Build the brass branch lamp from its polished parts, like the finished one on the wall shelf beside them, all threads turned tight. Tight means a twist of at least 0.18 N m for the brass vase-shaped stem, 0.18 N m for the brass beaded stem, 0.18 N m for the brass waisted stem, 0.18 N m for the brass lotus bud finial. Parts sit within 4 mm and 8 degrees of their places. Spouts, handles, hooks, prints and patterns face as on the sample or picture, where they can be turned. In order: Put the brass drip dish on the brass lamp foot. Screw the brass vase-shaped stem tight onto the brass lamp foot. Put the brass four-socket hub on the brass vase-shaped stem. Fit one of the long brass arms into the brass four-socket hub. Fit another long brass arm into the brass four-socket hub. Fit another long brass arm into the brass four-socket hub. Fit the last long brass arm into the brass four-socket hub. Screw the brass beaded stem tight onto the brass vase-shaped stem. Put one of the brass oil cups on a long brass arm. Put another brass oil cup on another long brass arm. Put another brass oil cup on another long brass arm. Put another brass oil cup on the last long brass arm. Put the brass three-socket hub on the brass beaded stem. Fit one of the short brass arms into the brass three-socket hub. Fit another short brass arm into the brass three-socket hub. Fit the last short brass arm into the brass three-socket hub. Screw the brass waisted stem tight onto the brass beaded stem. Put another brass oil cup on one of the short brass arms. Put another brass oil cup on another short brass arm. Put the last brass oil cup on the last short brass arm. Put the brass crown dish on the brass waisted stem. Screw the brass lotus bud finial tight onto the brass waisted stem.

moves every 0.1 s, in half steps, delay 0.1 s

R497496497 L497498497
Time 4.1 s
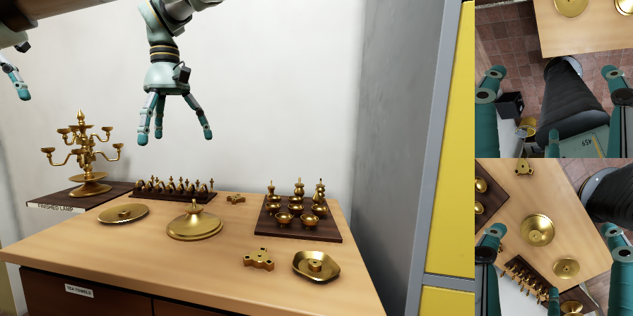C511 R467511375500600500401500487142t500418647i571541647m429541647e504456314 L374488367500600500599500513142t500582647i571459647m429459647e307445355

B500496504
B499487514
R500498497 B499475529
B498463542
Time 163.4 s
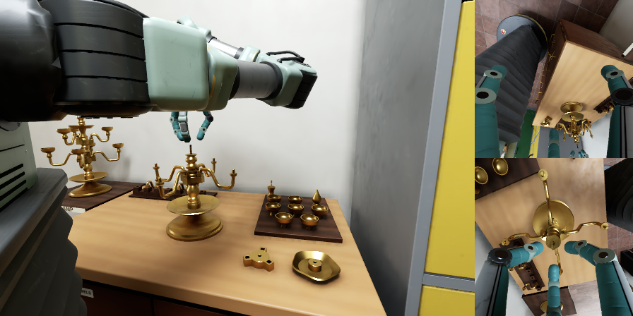C511 R473513396499600499411499454037t500473646i523513647m477513647e534484376 L360514360531595501449515584142t500582647i571459647m429459647e301486310

hold
hold
B501501497
R499496496 B503504486
B505509470
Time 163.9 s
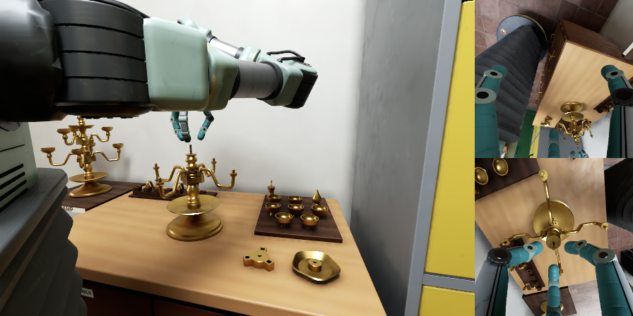C511 R474513396499600499411499454038t500473646i523513647m477513647e534484376 L361513360531595501449515585142t500582647i571459647m429459647e301486310

B508514453
B511518441
B514521431
B515523425
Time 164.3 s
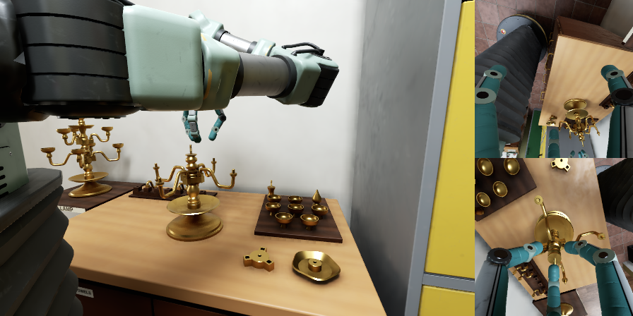C511 R483513389499600499406499467038t500473646i523513647m477513647e539484364 L366513369531595497461515591142t500582647i571459647m429459647e300486324

B515523422
B514522424
B513521430
B511518439
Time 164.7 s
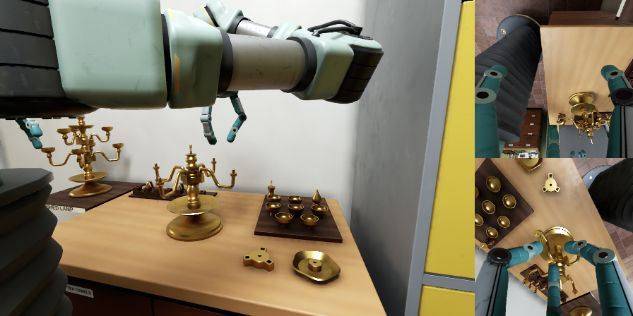C511 R495513376499600499401499487038t500473646i523513647m477513647e544484339 L376514381530595490481516597142t500582647i571459647m429459647e303486352

B509514452
B506509467
B503505484
hold
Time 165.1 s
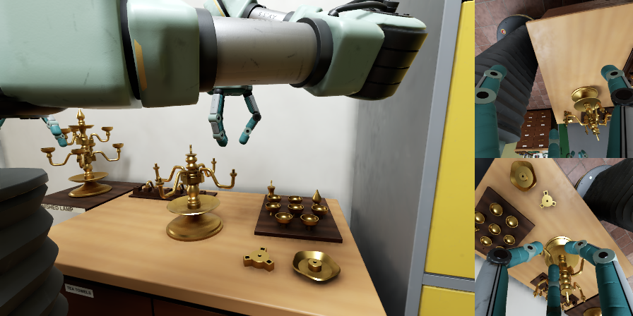C511 R500513368499600500400499500038t500473646i523513647m477513647e545484322 L383514387528595487493516599142t500582647i571459647m429459647e308486369

hold
R504504499500498500500t500497501i503502500m498501500 B500500500
R510512505500496500500t500491501i508505500m492504500
R526536517500490500500t500492500e503508486
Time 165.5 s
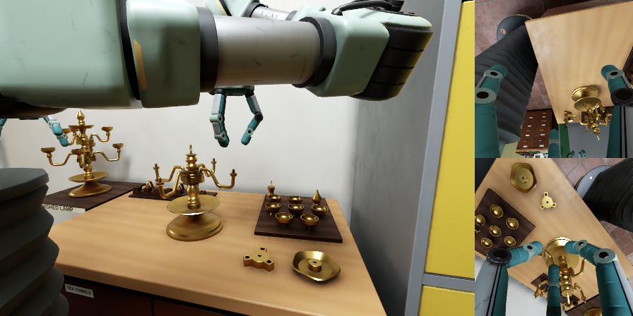C511 R501513367499600500400499499040t500471647i524514647m476514647e545484321 L384513387528595487493515599142t500582647i571459647m429459647e308486370

R543560529500482500500m495503500e509514475
R565590541501474499500
R583610549501468499500
R594624555501464499500
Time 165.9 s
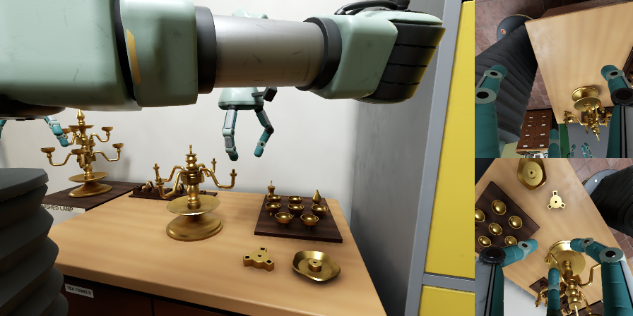C511 R508522372499600499400499490055t500465646i531518647m470517647e546486318 L384514387528595487493516599142t500582647i571459647m429459647e308486370

R600630558501462499500
R600632558501462499500
R594628555501464499500
R580614546503468497500
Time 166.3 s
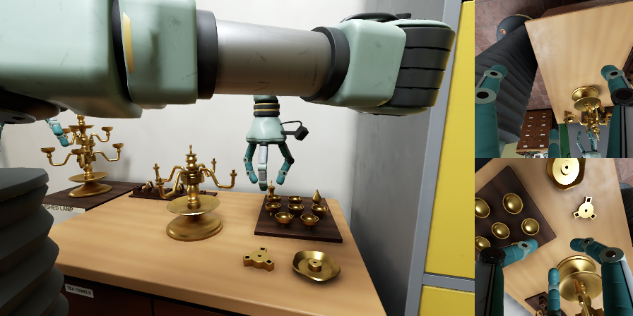C511 R523542381499600499404499472055t500465646i531518647m470517647e547490315 L384514387528595487493515599142t500582647i571459647m429459647e308486370

R562594535503474497500
R540564523
R522538512501490499500
hold
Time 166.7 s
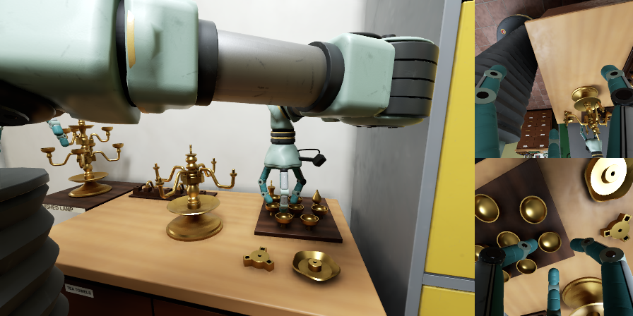C511 R532556386500600500409500459055t500465646i531518647m470517647e546494317 L384514387528595487493515599142t500582647i571459647m429459647e308486370

R501506501
hold
hold
hold
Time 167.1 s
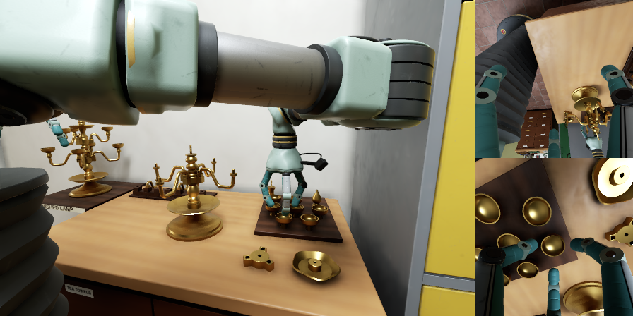C511 R533558387500600500409500458055t500465646i531518647m470517647e546494318 L384514387528595487493515599142t500582647i571459647m429459647e308486370

hold
R497502497
R499510496
R499524496
R500534497503502500500
R500536497
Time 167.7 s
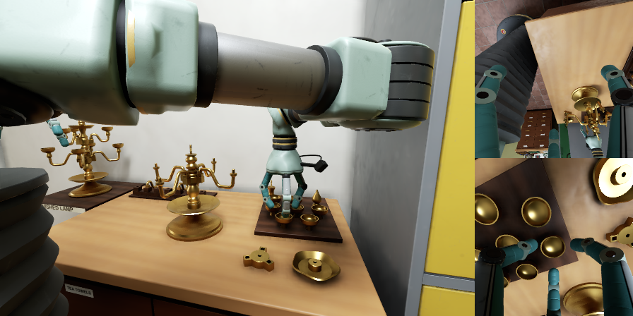C511 R533559387500600500409500458055t500465646i531518647m470517647e546495317 L384514387528595487493515599142t500582647i571459647m429459647e308486370

R500532497t500504500i496497500m504498500
R500520497i495497500m505497500
R499510499500500500500t500504500i495497500m505497500
Rt500504501i495497500m505497500
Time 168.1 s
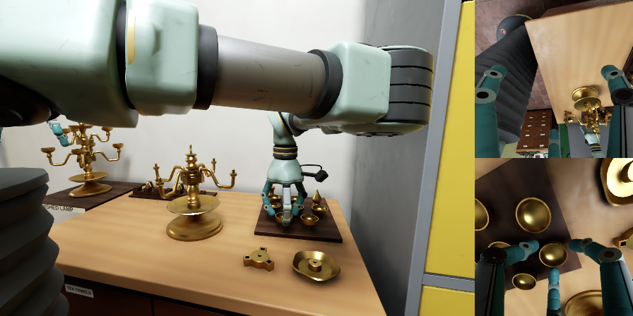C511 R534565387500600501409500459049t500467646i528516647m472516647e546496317 L384514387528595487493515599142t500582647i571459647m429459647e308486370

Rt500504501
Rt500502500i496498499m504498499
R497496497t500506497i491495496m509495496
R497494497
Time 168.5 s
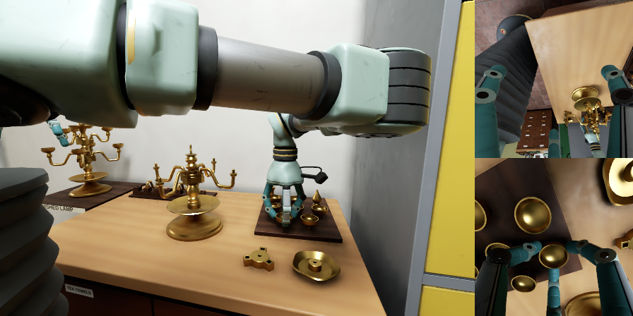C511 R533566387500600500409500459041t500471647i524514647m476514647e546497318 L384514387528595487493515599142t500582647i571459647m429459647e308486370

R497488497i493496497
R494470497t500508497i489494496m511494496
R486450497t500513496i484491493m516491493
R468420494t500513495i483490492m517490492
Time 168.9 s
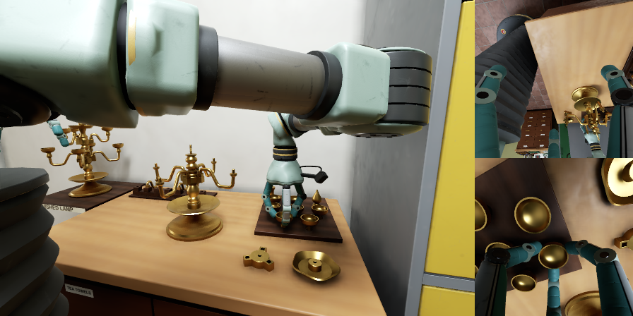C511 R533565387500600500409500459038t500472646i523513646m477513646e546496317 L384514387528595487493516599142t500582647i571459647m429459647e308486370

R448394494501502501500
R427372491501504501500m516491493
R410358491t500512496i485491493
R400352489500504503500t500511496m515492493
